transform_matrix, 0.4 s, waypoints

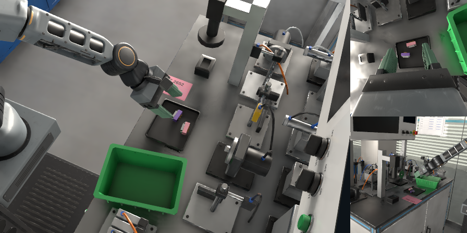R 282 -440 1008, 10 -72 -69, -99 1 -15, 59. Camera -205 -614 1769, 51 16 -85, 39 -92 6
matrix: -0.112 -0.989 0.100 0.282 -0.697 0.007 -0.717 -0.440 0.709 -0.150 -0.690 1.008; gripper: 0.059

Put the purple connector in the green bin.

matrix: -0.075 -0.995 -0.067 0.328 -0.804 0.100 -0.586 -0.441 0.590 0.010 -0.807 0.953; gripper: 0.056
